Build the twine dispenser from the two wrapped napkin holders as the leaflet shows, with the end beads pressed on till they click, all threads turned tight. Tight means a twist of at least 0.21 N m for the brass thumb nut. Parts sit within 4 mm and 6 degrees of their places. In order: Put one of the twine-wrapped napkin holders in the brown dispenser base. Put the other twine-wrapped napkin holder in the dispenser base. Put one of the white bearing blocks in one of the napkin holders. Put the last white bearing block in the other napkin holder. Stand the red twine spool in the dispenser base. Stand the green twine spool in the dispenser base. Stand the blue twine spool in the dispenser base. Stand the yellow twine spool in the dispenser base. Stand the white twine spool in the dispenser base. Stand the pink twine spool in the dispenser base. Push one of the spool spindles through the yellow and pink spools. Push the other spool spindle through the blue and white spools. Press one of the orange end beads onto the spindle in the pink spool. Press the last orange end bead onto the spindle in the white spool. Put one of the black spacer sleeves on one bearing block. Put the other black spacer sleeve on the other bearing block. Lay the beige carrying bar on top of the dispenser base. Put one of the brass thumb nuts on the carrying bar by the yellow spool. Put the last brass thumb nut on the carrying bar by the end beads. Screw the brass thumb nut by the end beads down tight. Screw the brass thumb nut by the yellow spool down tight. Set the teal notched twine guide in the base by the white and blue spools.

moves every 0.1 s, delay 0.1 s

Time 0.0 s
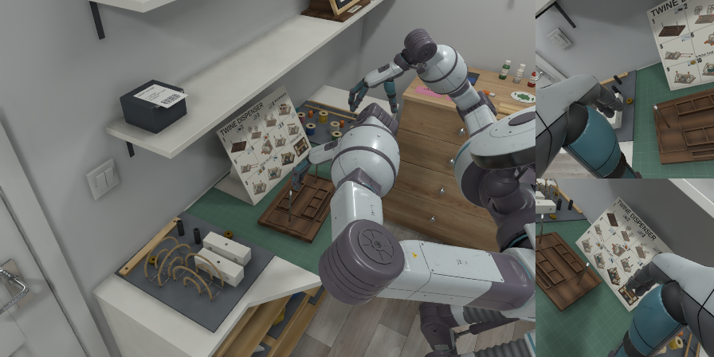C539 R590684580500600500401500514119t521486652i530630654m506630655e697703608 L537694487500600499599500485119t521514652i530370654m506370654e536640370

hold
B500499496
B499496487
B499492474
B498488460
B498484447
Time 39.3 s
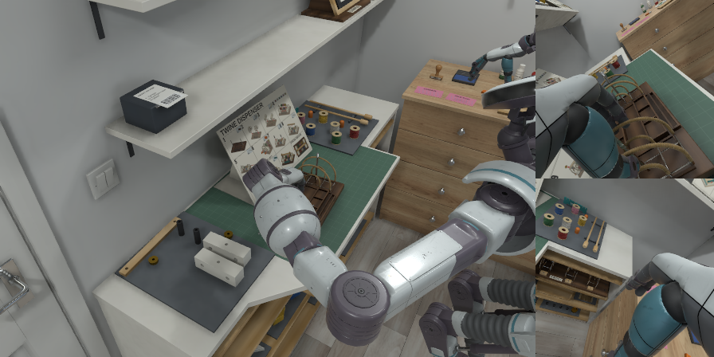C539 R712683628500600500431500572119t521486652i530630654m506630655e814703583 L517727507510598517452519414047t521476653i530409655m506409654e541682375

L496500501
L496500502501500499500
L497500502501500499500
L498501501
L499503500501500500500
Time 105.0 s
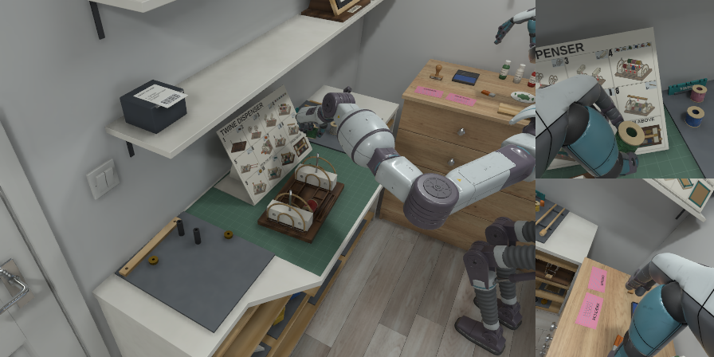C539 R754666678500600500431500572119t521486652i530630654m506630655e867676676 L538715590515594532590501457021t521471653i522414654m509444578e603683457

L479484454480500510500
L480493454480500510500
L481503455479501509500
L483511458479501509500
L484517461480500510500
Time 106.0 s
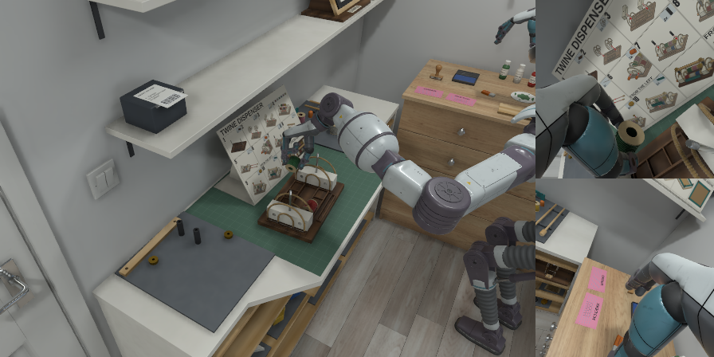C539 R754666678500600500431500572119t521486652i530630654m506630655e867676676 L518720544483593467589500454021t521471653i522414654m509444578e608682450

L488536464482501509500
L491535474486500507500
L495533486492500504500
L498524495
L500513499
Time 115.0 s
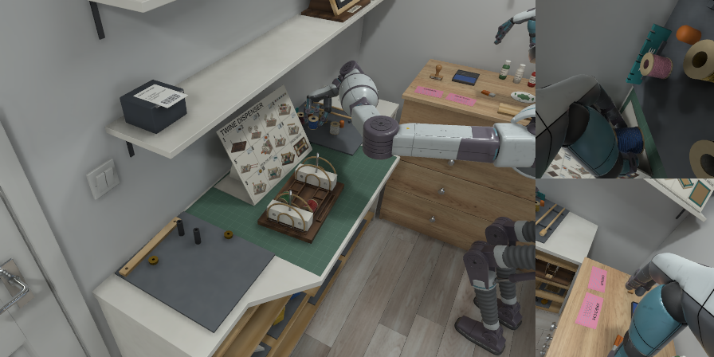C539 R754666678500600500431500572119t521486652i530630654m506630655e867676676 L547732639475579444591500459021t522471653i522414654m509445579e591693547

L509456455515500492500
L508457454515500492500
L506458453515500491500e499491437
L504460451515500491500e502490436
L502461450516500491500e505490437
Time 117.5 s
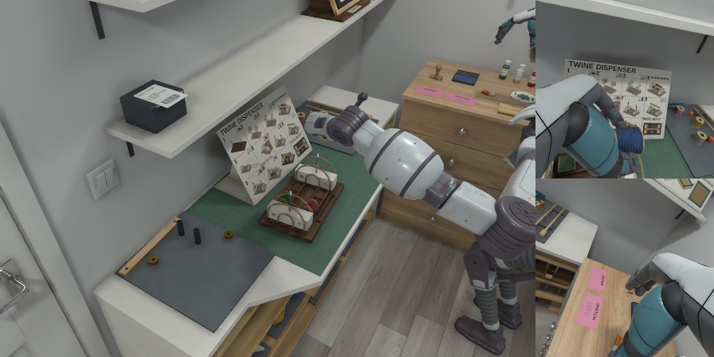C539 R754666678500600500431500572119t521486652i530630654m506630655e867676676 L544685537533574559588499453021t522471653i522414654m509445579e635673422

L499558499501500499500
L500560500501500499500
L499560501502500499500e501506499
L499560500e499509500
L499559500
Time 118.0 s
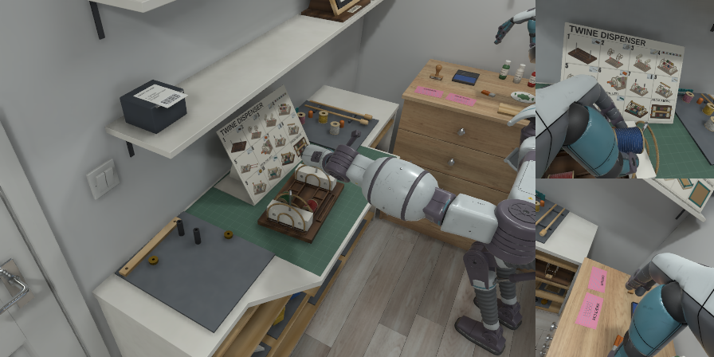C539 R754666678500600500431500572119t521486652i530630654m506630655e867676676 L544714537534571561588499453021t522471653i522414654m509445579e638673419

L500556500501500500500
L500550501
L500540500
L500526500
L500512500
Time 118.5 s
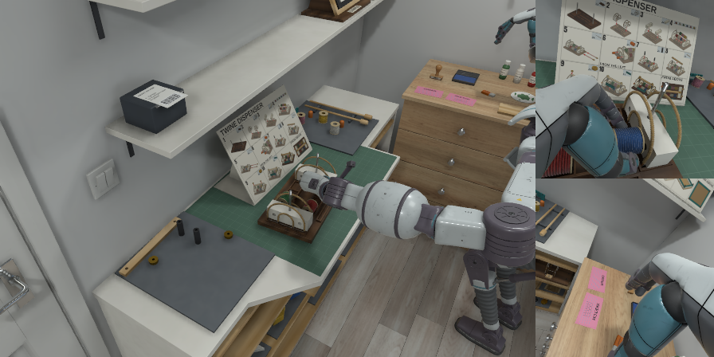C539 R754666678500600500431500572119t521486652i530630654m506630655e867676676 L544739537534570562588499453021t522471653i522414654m509445579e636677421

L500502500
hold
hold
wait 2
L500501501
L500502502499501500500
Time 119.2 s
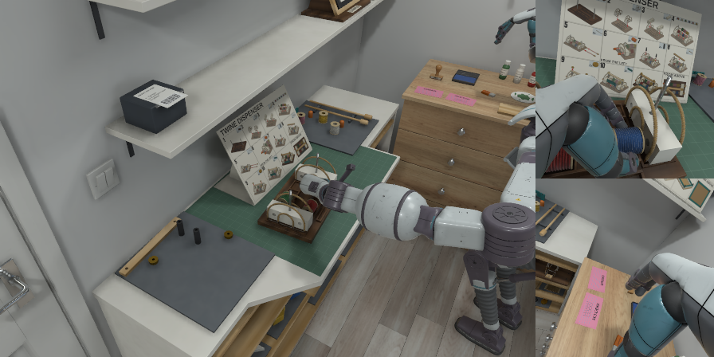C539 R754666678500600500431500572119t521486652i530630654m506630655e867676676 L544741537534571562588499453021t522471653i522414654m509445579e636677421

hold
L500501501
L500502500
L501505500
L500507500
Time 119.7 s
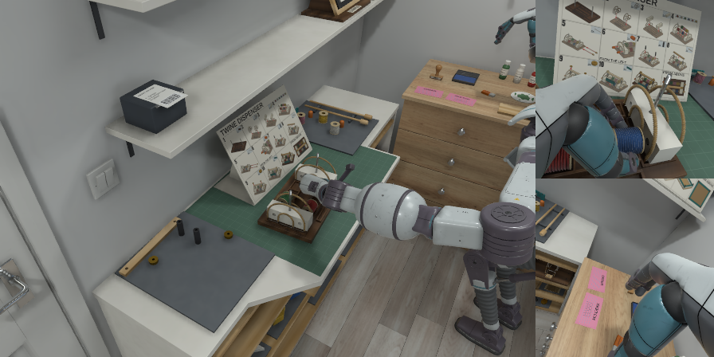C539 R754666678500600500431500572119t521486652i530630654m506630655e867676676 L544741537534571561588499452021t522471653i522414654m509445579e635677422

L500508500
hold
hold
hold
hold
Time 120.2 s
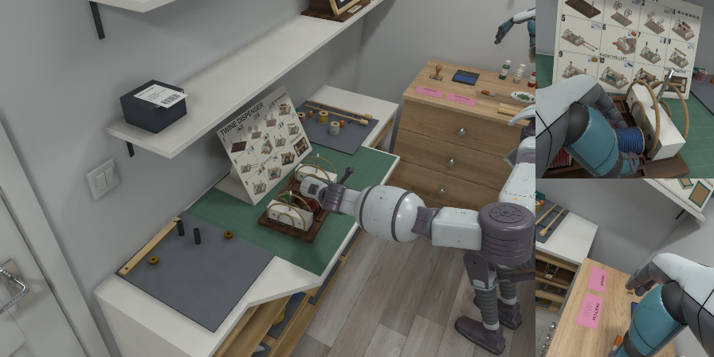C539 R754666678500600500431500572119t521486652i530630654m506630655e867676676 L544744537534571561588499452021t522471653i522414654m509445579e634678422

hold
Lt500496499i501504499m500499500
Lt500499500i500501500m500500499
Lt500501500i500499500m500501500
hold
Lt500501500i500499500
Lt500501500i500499500m500499500
Lt500505500i499495500m500500501
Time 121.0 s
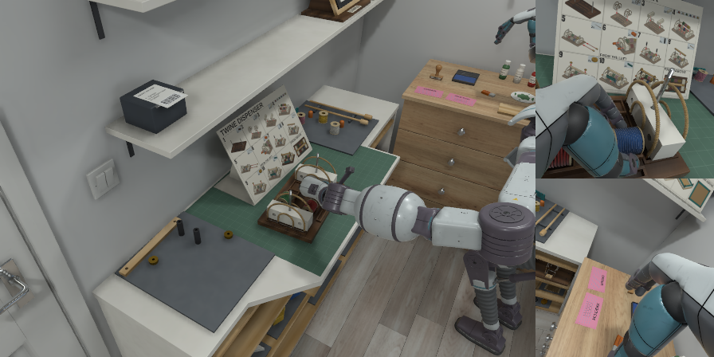C539 R754666678500600500431500572119t521486652i530630654m506630655e867676676 L544744537534571561588499452023t521473653i522412655m509446579e634678422

Lt500505500i499495500m500500507
Li499496500m500500507
Li500498500m500500508
Lm500500507
Lm500500506
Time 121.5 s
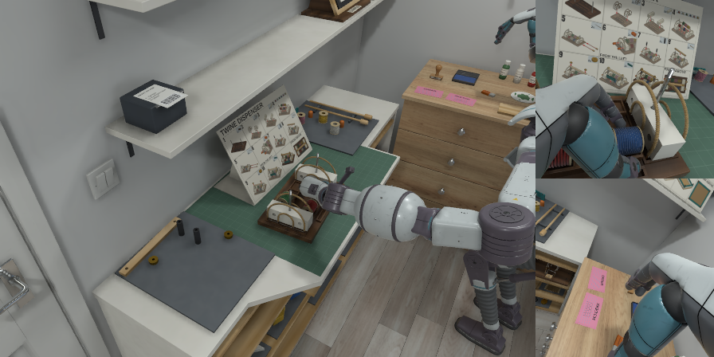C539 R754666678500600500431500572119t521486652i530630654m506630655e867676676 L544744537534571561588499452031t521478653i521407655m509446587e634678422

L500490500
L501471501
L502453502t500504500i500497500
L504444504i500496500
L506442508e506496496
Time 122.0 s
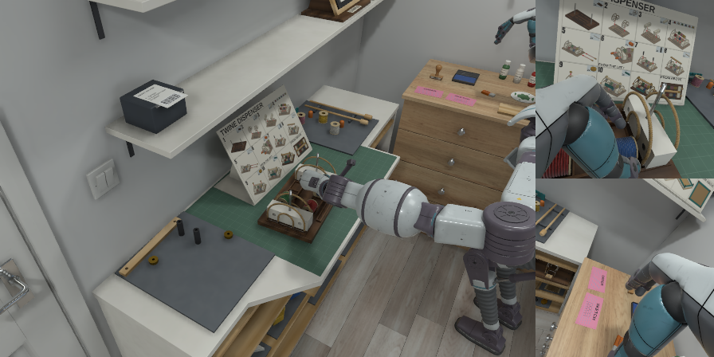C539 R754666678500600500431500572119t521486652i530630654m506630655e867675676 L544734538534571562588499453033t521479653i522405655m509446592e636676421

L508443513500501500500
L511450523499501501500
L513460533496501503500
L515471541493502506500
L514479544490503509500
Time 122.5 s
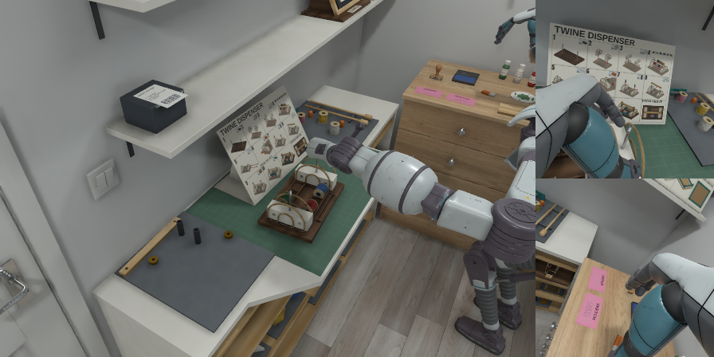C539 R754666678500600500431500572119t521486652i530630654m506630655e867675676 L549708546533573559588499452037t521482653i522402655m509446592e636673421

L515485547487504511500
L516489551486503512500
L517491555486503513500
L518493559487503513500
L519493561487504512500
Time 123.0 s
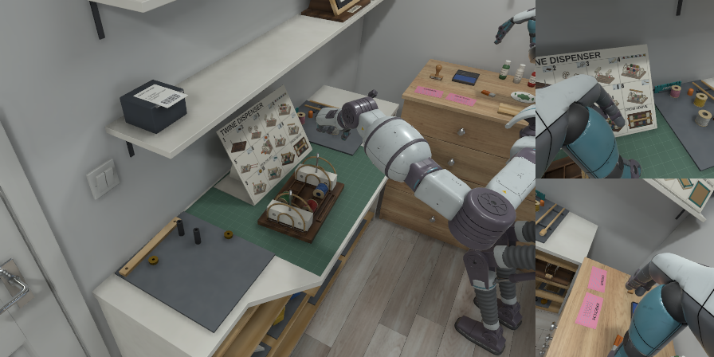C539 R754666678500600500431500572119t521486652i530630654m506630655e867675676 L556701570521589541585504447037t521482653i522402655m509446592e621676433

L519494561486504512500e453518560
L519494561486503512500e455516569
L520494562486503513500e458511575
L521496563485503513500e462508580
L520495562485504513500
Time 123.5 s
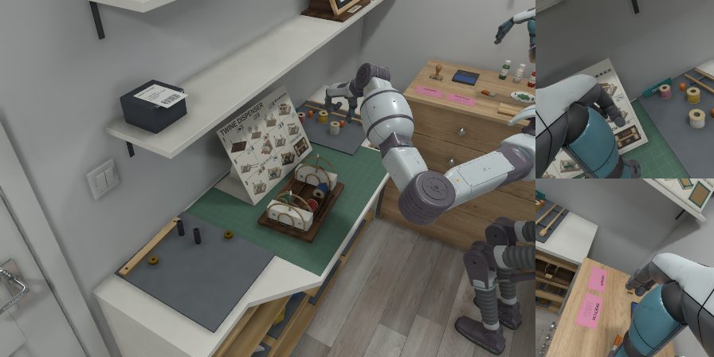C539 R754666678500600500431500572119t521486652i530630654m506630655e867675676 L565698599503598518580509440037t521482653i522402655m509446592e599685464

L519497561485504512500
L518502560486504512500
L515506558486503512500e487494579
L512511556485503513500e492492573
L509516553485504513500
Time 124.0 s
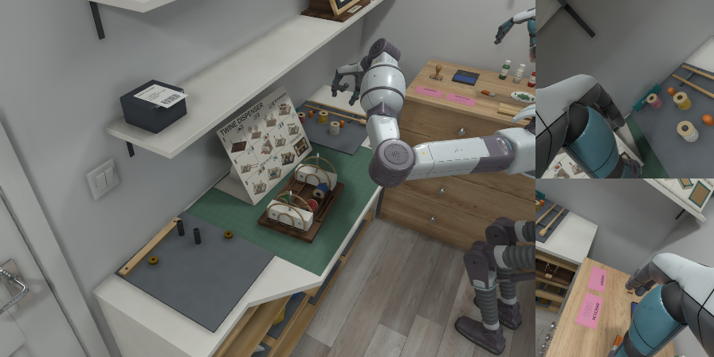C539 R754666678500600500431500572119t521486652i530630654m506630655e867675676 L573698628482598495574510434037t521482653i522402655m509446592e587685504

L507521551485504513500
L504527549484504514500
L501533547484504514500
L498539545484504514500e510502556
L495543543484504514500e512503552
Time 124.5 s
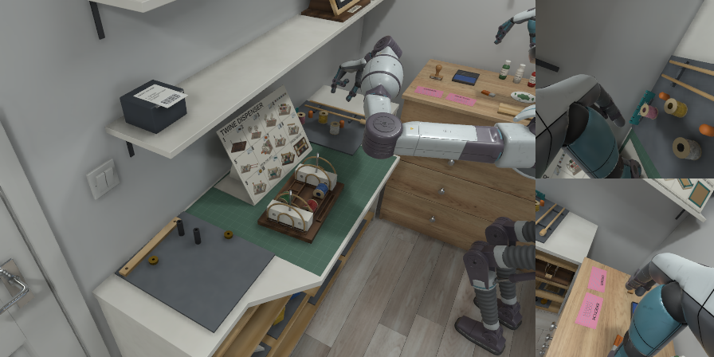C539 R754666678500600500431500572119t521486652i530630654m506630655e867675676 L575707652460587472568508427037t521482653i522402655m509446592e588684538

L493547541484505514500e514507550
L492550540484505514500e516511548
L491551539484505514500e519513549
L491551539484505514500e522515550
L493541531487504511500
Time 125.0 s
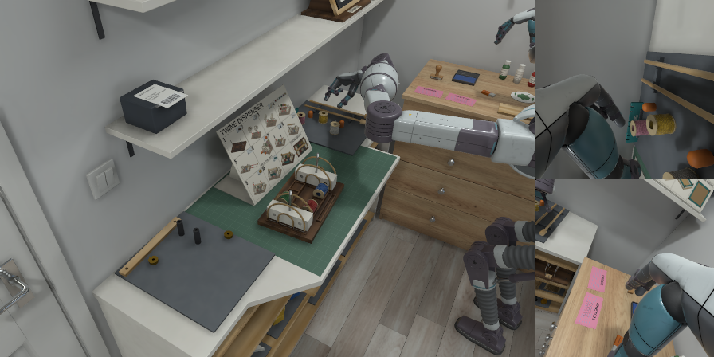C539 R754666678500600500431500572119t521486652i530630654m506630655e867675676 L571728672439565454562502421037t521482653i522402655m509446592e596687564

L496523516493503506500
L497506503
hold
hold
hold
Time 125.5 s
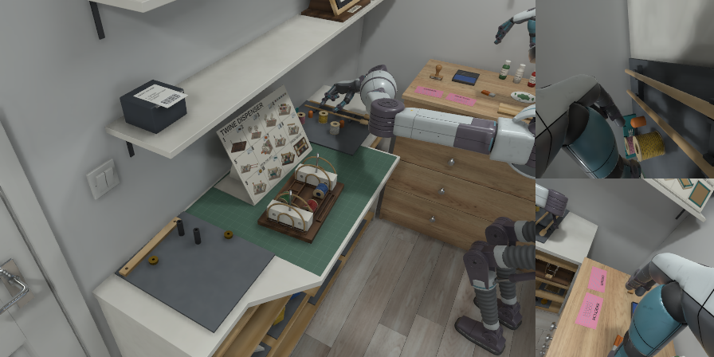C539 R754666678500600500431500572119t521486652i530630654m506630655e867676676 L568738680431552449559499419037t521482653i522402655m509446593e601691574

L500502501500500500500
L496508497
L488520491
L483528487
L485526490
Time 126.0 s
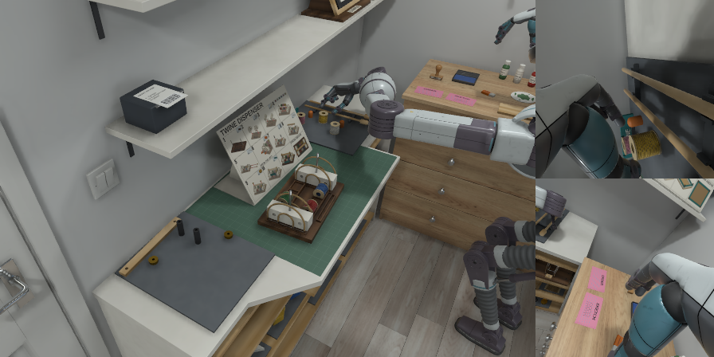C539 R754666678500600500431500572119t521486652i530630654m506630655e867676676 L567741679431552450559499419037t521482653i522402655m509446592e601693573

L492515494e498505495
Le499500497
L500501499
hold
Lt500495500i500503500
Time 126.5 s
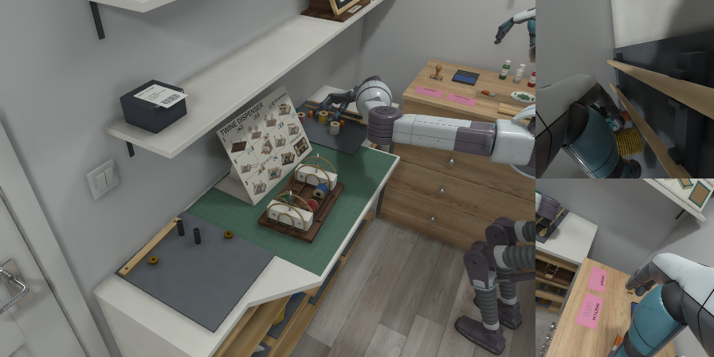C539 R754666678500600500431500572119t521486652i530630654m506630655e867675676 L563748676431552450559499419037t521482653i522402655m509446592e600696570

Lt500492500i500507500
Lt500489500i500510500
Lt500489500i501510500
Lt500501500i500502500
Lt501498499i501504499m500500499
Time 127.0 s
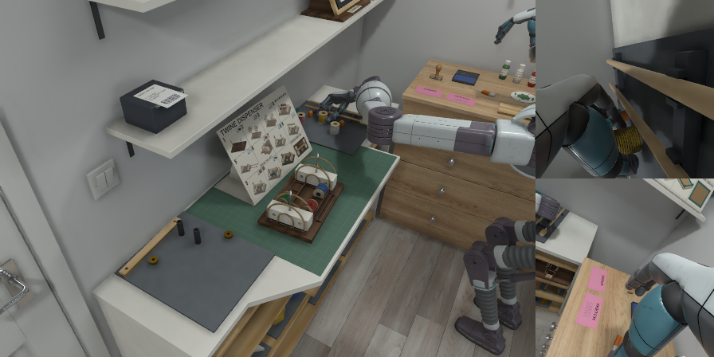C539 R754666678500600500431500572119t521486652i530630654m506630655e867675676 L563749676431552450559499419022t521471653i522411655m509446592e600696570

Lt501494498i501508498m500501496
Lt501491498i501509498
Lt500492499m500500496
Li501508499m500500496
Lm500500496
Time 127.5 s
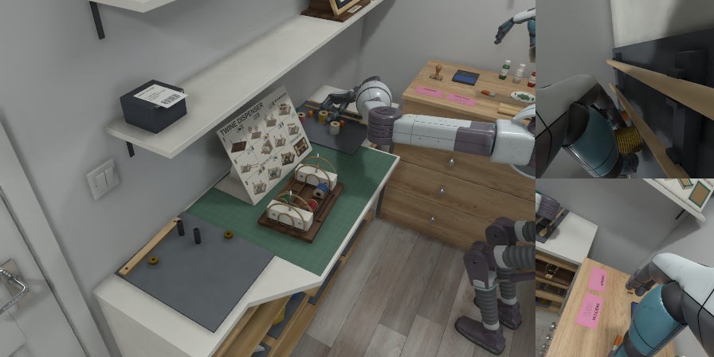C539 R754666678500600500431500572119t521486652i530630654m506630655e867675676 L563749676431552450559499419020t522471653i522413654m509447588e600696570

Lm500500496
hold
L500498500m500500496
L500488499
L500478496501500499500
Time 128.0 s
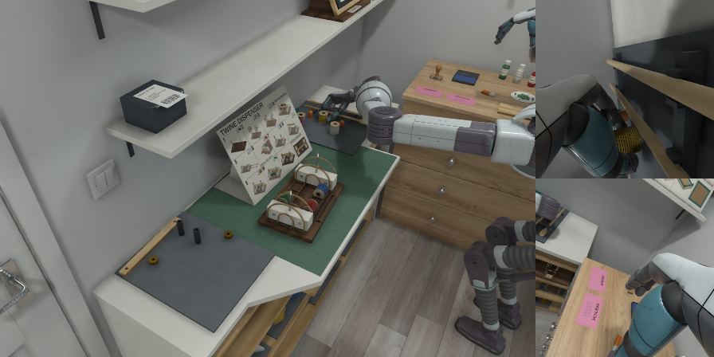C539 R754666678500600500431500572119t521486652i530630654m506630655e867675676 L563748676431552450559499419020t521471653i522414654m509446582e600696570

L498471488506498495500m500498498
L496470479511496491500e485488468
L494470472515495488500e483489460
L494471469516495486500e483492454
L494472468516495486500e485495453
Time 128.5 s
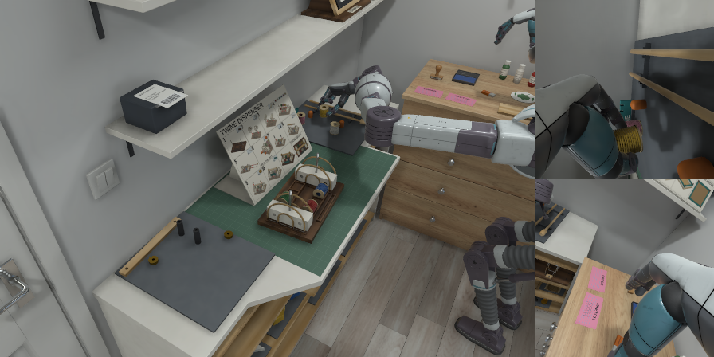C539 R754666678500600500431500572119t521486652i530630654m506630655e867676676 L562736669439565455562503422021t521471653i522414654m509444579e594691559

L494473468515495486500e487496452
L494473468515495486500
L494473468516495486500
L494473467516495486500
L493474467516495486500
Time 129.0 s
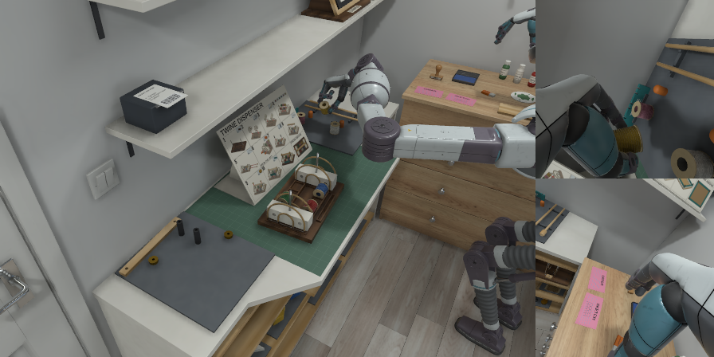C539 R754666678500600500431500572119t521486652i530630654m506630655e867676676 L560724654461587472569508428021t521471653i522414654m509444579e588689535

L492475467515495486500
L491477467515495486500e499498453
L491477467516495486500e501497452
L489478466516495486500e503498452
L489479465515495486500
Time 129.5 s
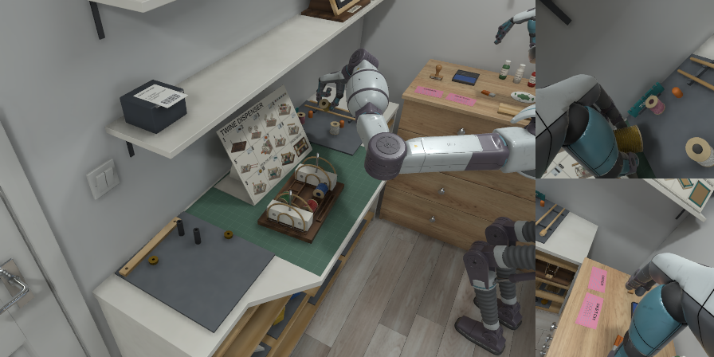C539 R754666678500600500431500572119t521486652i530630654m506630655e867676676 L557712638484599495577509437021t521471653i522414654m509444579e587689512

L487481463514496487500
L484479459512497490500
L481477453509497493500
L479477449507498494500
L478478448506498494500e513490456
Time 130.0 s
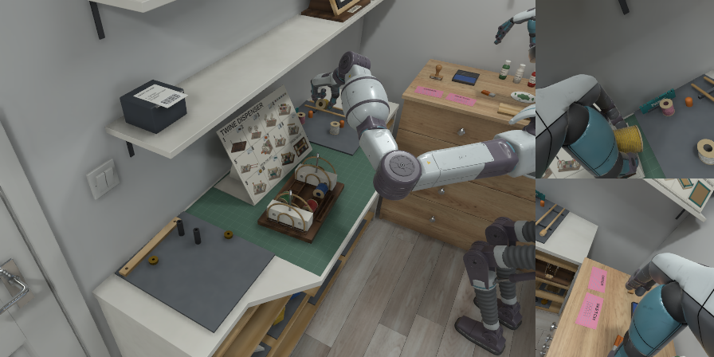C539 R754666678500600500431500572119t521486652i530630654m506630655e867676676 L551701620503599516582507444021t521471653i522414654m509444579e591688488

L475481447505498494500e515490456
L473483447506498494500e516491459
L472484447506498495500
L472484447506498495500
L472483447506499495500
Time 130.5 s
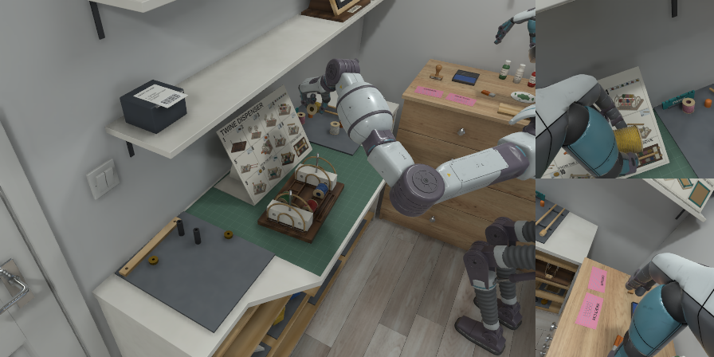C539 R754666678500600500431500572119t521486652i530630654m506630655e867676676 L539692594511596527585505447021t521471653i522414654m509444579e598684467

L472484447506498494500
L473485447506498494500
L473486449506498495500t502492499
L475490452506498495500
L478496456506498495500
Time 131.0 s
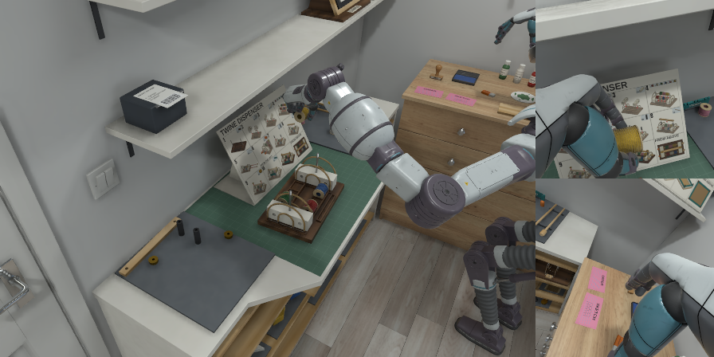C539 R754666678500600500431500572119t521486652i530630654m506630655e867676676 L525684568519591537587502450021t521471653i522414654m509444579e605682454

L483504462505498495500
L486511467505498495500
L490519474
L494526480
L499534487500500500500
